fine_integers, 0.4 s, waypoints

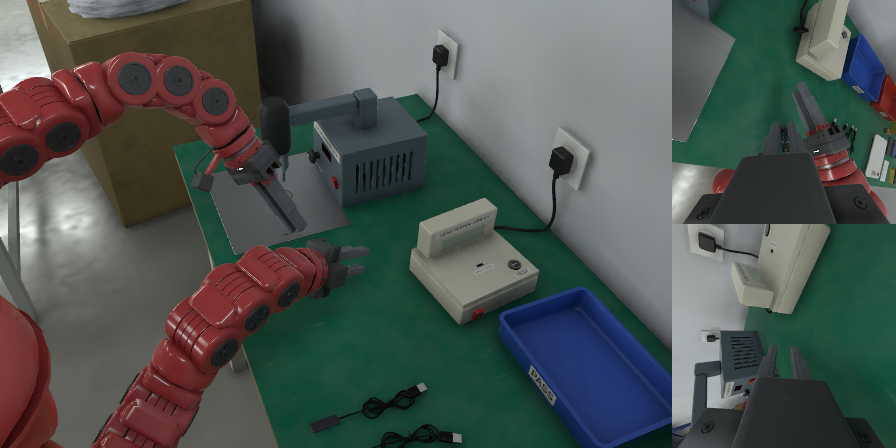R 715 -229 67, 83 -23 -51, -51 5 -86, 20. L 685 -130 139, 5 -54 -84, -22 -83 51, 11. Camera 21 -497 796, 69 31 -66, 40 -92 -1
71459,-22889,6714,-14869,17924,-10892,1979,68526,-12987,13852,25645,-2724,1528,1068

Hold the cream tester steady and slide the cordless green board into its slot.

69640,-17586,9596,-16696,15653,-14316,1978,71603,-11769,14978,25277,1673,1244,24
